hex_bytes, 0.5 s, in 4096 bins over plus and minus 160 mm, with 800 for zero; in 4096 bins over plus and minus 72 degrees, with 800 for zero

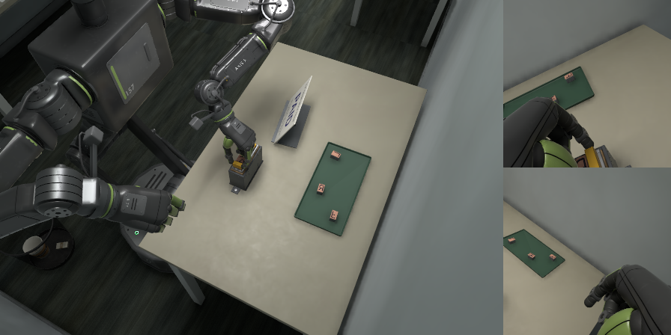R -197 704 343, 5 94 33, 99 0 -16, 32, tips 15 14 124, 15 79 126, 6 44 74, -10 40 66, -22 39 59. L -67 953 599, -11 97 -23, -91 0 42, 13, tips 16 -26 124, 16 -64 126, 6 -45 62, -10 -43 55, -22 -42 51. Base. Camera 1079, -2 85 52, 100 3 0

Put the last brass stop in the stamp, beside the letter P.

800800800800800800A818008008008008008008008008008008008008008008007CB7FB87E800800800FFF800800800800800800800800800800800800800800800800800800
